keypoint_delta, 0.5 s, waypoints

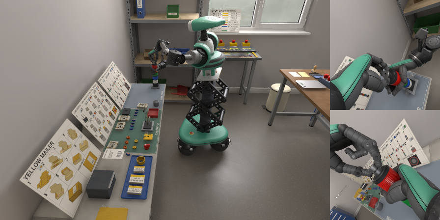R -105 751 1806, 7 3 -100, -100 -2 -7, 0, tips 15 37 120, 22 51 122, 4 44 120, -12 47 119, -27 59 108. L -104 682 1849, 0 100 -1, 73 0 -69, 13, tips 14 -36 123, 25 -66 125, 5 -61 123, -10 -43 56, -22 -42 51. Base. Camera 942, -1 55 84, 100 1 0

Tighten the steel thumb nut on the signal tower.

R518504498443498498443498508t501523492i497486495m500500500r500499500l500497500 L501499501487501508512501496t501472486i497517494m501509496r500500500l500500500 B500500500
